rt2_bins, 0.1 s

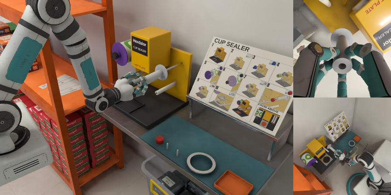R 646 82 1049, 98 19 -4, 5 -6 100, 27, tips 0 -21 146, 21 -7 146, 13 18 146, -13 18 146, -20 -6 146. Base. Camera 56 -771 1619, 50 68 -53, 81 -59 0

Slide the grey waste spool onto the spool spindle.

0 143 130 129 128 128 128 235 128 128 128 128 128 128 128 128 128 128 128 128 128 128 128 128 128 128
